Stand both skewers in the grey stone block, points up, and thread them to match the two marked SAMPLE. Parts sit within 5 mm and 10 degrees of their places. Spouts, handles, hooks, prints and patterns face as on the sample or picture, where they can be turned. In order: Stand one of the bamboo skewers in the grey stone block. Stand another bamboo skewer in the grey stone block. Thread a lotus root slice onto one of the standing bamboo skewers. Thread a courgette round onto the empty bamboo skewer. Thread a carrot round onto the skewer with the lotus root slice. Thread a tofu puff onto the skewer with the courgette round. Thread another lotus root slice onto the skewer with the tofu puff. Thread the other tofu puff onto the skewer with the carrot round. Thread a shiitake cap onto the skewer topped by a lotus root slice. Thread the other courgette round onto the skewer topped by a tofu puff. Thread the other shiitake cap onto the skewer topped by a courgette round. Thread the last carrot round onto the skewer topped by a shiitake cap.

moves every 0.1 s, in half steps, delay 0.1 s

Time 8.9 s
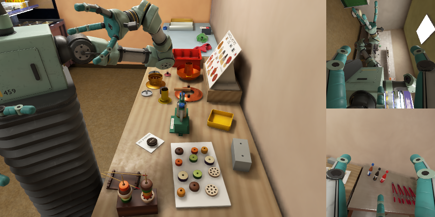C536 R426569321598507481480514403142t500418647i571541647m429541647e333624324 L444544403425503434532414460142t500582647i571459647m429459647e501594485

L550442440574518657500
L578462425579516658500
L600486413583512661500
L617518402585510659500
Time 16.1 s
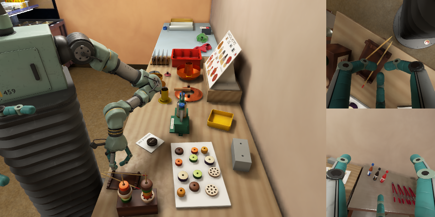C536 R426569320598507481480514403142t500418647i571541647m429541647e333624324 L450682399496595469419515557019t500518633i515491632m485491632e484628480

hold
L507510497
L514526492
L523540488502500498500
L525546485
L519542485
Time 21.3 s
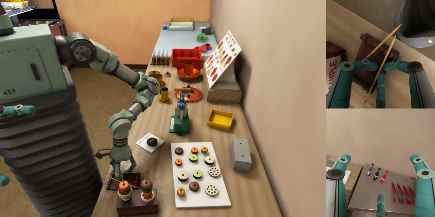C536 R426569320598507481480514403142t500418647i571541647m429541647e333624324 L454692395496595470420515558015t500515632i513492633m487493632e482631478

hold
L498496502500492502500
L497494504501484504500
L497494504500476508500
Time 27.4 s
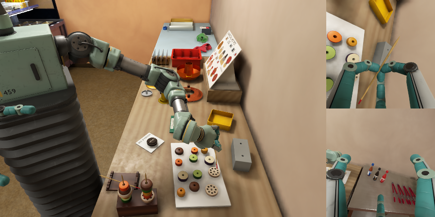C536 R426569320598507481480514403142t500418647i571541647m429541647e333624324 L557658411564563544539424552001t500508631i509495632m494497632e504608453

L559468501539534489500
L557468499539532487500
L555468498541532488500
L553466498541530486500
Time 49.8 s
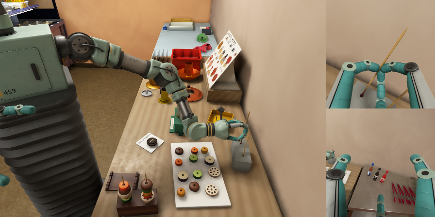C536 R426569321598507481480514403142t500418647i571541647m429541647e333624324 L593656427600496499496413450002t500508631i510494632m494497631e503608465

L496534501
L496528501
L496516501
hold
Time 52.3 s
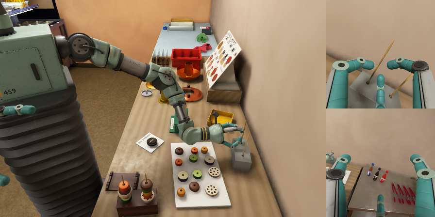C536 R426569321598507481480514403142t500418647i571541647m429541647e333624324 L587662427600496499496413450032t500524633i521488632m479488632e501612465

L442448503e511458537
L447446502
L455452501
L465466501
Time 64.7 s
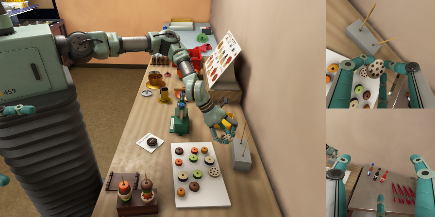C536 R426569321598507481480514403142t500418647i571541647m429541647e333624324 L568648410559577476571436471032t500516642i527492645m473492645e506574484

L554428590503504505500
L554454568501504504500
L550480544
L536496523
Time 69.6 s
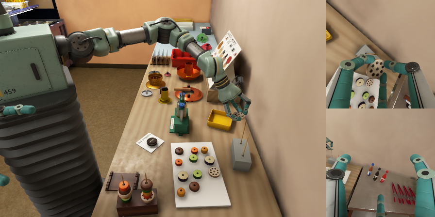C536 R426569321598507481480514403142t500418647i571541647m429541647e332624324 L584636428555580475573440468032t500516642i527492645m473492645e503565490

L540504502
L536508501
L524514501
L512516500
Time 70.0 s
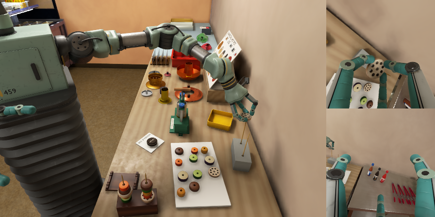C536 R426569321598507481480514403142t500418647i571541647m429541647e332624324 L591638428555580475573440468032t500516642i527492645m473492645e505570486

L502518500
L498516502
L498514502
L498514502
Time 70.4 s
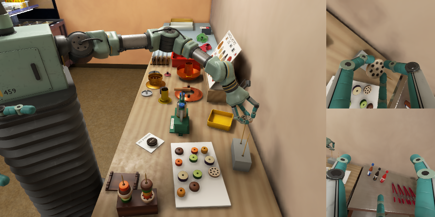C536 R426569321598507481480514403142t500418647i571541647m429541647e332624324 L592641428555580475573440468032t500516642i527492645m473492645e505573484

L498514502
L496516501
hold
hold
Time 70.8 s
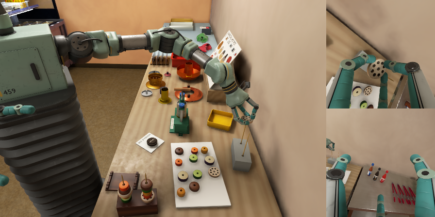C536 R426569321598507481480514403142t500418647i571541647m429541647e332624324 L592643428555579475573439468031t500516642i527495644m473496644e506574484

Lm518499495
hold
Li482499495
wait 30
L496508499
Lt500497498i478501493m522501493
L496510499t500496498i477502492m523501492
Lt500496498m523501492
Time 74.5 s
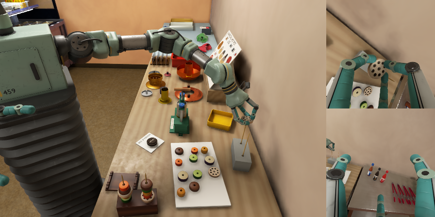C536 R426569321598507481480514403142t500418647i571541647m429541647e333624324 L592643428555579475573439468030t500516642i526496643m474497643e506574483

L496510499t500498499
L496510499
hold
L496512501
hold
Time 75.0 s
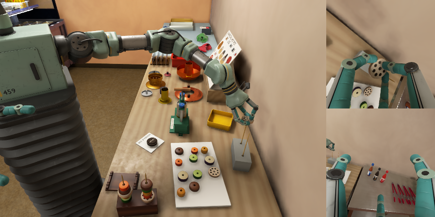C536 R426569321598507481480514403142t500418647i571541647m429541647e333624324 L592644428555579475573439468027t500512640i526498643m474499643e506574483

L496512501
L496512499
L496514499
hold
hold
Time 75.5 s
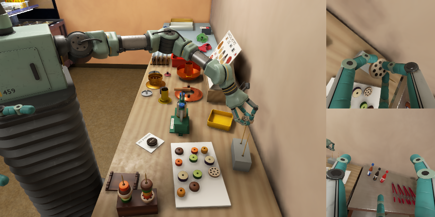C536 R426569321598507481480514403142t500418647i571541647m429541647e333624324 L592644428556579475572439468027t500513640i526499643m474500642e506574483

hold
L496514499
hold
L496516499
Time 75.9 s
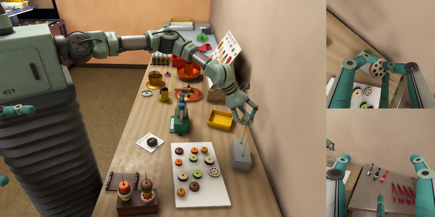C536 R426569321598507481480514403142t500418647i571541647m429541647e333624324 L592644428556579475572439468027t500513640i526499642m474500642e506575483

hold
hold
L496516501
hold
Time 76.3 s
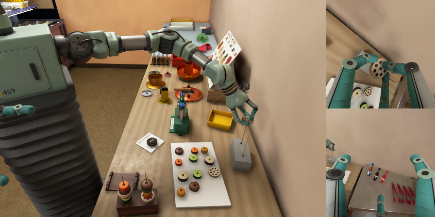C536 R426569321598507481480514403142t500418647i571541647m429541647e333624324 L592644428556579475572439468027t500513640i526500642m474500642e506575483

L496516501
hold
L496518499
hold
hold
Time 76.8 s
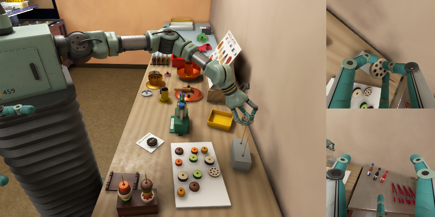C536 R426569321598507481480514403142t500418647i571541647m429541647e333624324 L592644428556579475572439468027t500513640i526500642m474501642e506575483

L494518499
hold
hold
L496518501i478497494
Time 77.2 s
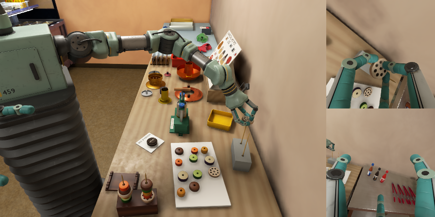C536 R426569320598507481480514403142t500418647i571541647m429541647e333624324 L592644428556579475572439468027t500513640i526501642m474501642e506575483

hold
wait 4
L496518501
hold
hold
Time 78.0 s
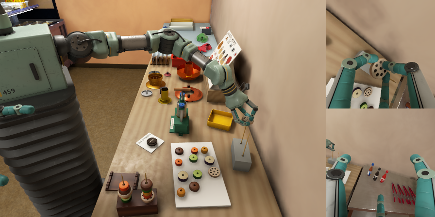C536 R426569320598507481480514403142t500418647i571541647m429541647e333624324 L592645428556579475572439468027t500513640i526501642m474501642e506575483

L496520499
hold
hold
Li478496494m522496494
Li478497494m522497494
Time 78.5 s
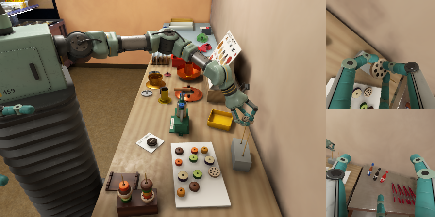C536 R426569320598507481480514403142t500418647i571541647m429541647e333624324 L592645428556579475572439468027t500513640i526501642m474501642e506575483

hold
L498520502
hold
L496518501
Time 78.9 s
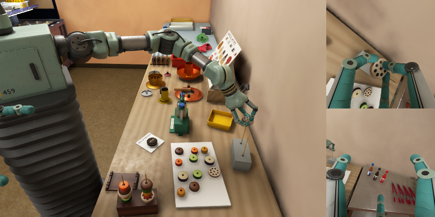C536 R426569320598507481480514403142t500418647i571541647m429541647e333624324 L592645428556579475572439468028t500513640i526501642m474501642e506575483

hold
hold
hold
hold
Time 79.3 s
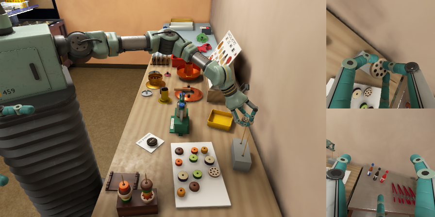C536 R426569320598507481480514403142t500418647i571541647m429541647e333624324 L592645428556579474572439468028t500513640i526501642m474501642e506575483

hold
L496516501
hold
L496516501i478498493m523497493
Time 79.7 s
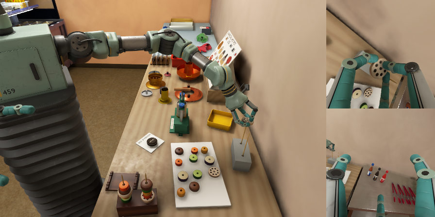C536 R426569320598507481480514403142t500418647i571541647m429541647e333624324 L592646428556579474572439468028t500514640i526501642m474501642e506575483

hold
hold
L496516501
hold
L496516501t500499500
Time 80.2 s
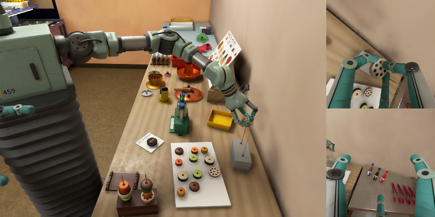C536 R426569321598507481480514403142t500418647i571541647m429541647e333624324 L592646428556579474572439468028t500514640i526501642m474501642e506575483

hold
L496518501
hold
hold
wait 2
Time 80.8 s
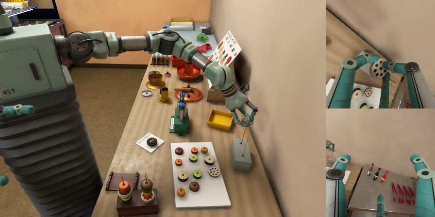C536 R426569321598507481480514403142t500418647i571541647m429541647e333624324 L592646428556579474572439468028t500514640i526501642m474501642e506576482

hold
Lm522497493
hold
L496518501
hold
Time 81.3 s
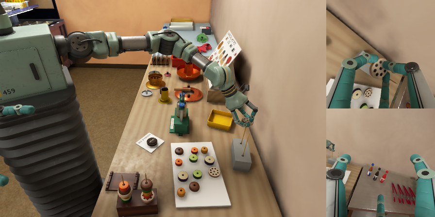C536 R426569320598507481480514403142t500418647i571541647m429541647e333624324 L592646428556579474572439468028t500514640i526501642m474501642e506576482

hold
L494518501
hold
hold
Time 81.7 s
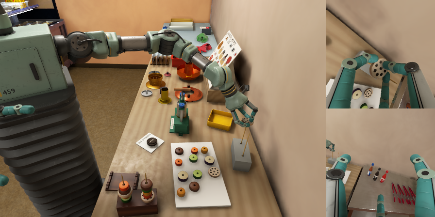C536 R426569321598507481480514403142t500418647i571541647m429541647e333624324 L592646428556579474572438468028t500514640i526501642m474501642e506576482

hold
L496518501
hold
hold
hold
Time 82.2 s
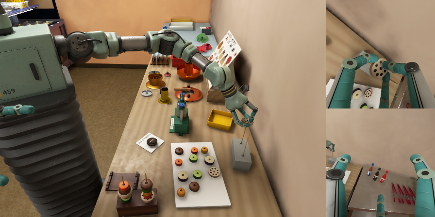C536 R426569320598507481480514403142t500418647i571541647m429541647e333624324 L592646428556579474572438468028t500514640i526501642m474501642e506576482

L496518501
L496520501
hold
hold
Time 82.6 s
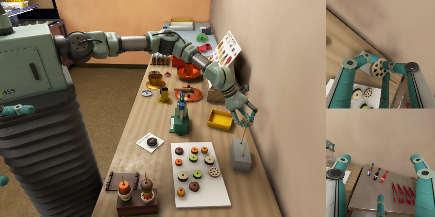C536 R426569320598507481480514403142t500418647i571541647m429541647e333624324 L592647428556579474572438468028t500514640i526501642m474501642e506576482

L494520499
hold
hold
L496522501m522497494
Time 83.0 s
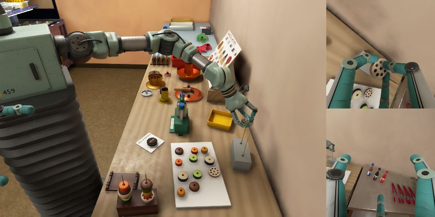C536 R426569320598507481480514403142t500418647i571541647m429541647e333624324 L592647428556579474572438468028t500514640i526501642m474501642e506576482

L496520501
L496520501
hold
Li479498494
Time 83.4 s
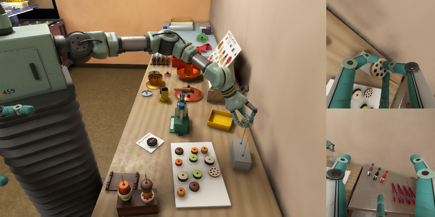C536 R426569320598507481480514403142t500418647i571541647m429541647e333624324 L592647428556579474572438468028t500514640i526501642m474502642e506576482

hold
hold
L498504500i490502497m510501497
L500490498t500501500i499500500m501500500
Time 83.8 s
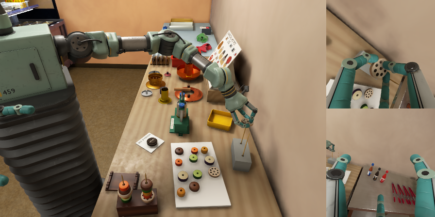C536 R426569320598507481480514403142t500418647i571541647m429541647e333624324 L592647428556579475572439468028t500514640i526501642m474502642e506576482

L503476496i501499500m499499500
L505464497t500503500i502498500m498498500
L504464499t500504501i502498500m498498500
L502472498t500512503i506493501m495493501
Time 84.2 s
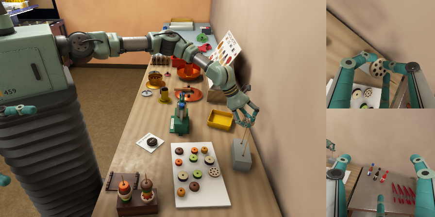C536 R427569321598507481480514403142t500418647i571541647m429541647e333624324 L593645428555580475573440468034t500516640i529500642m470500643e506576482

L502486498t500519505i510483503m491484503
L504494499t500519504i510482503m491483503
L505498497t500514503i503487503m496487503
L505498497t500508501m501493501
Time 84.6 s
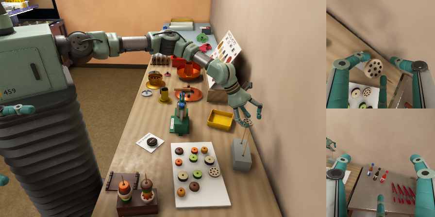C536 R426569321598507481480514403142t500418647i571541647m429541647e332624324 L594643427555580475573440467062t500535645i538484645m463485646e506576482

L502496498t500504501i497498501m502496501
Li498499500
hold
hold
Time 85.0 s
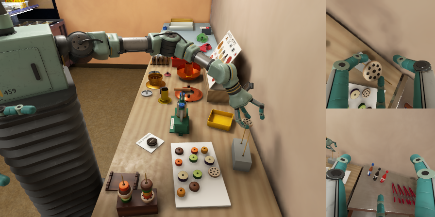C536 R426569321598507481480514403142t500418647i571541647m429541647e332624324 L595643427555580475573440468066t500541646i536480647m464480647e507577481

hold
hold
hold
hold
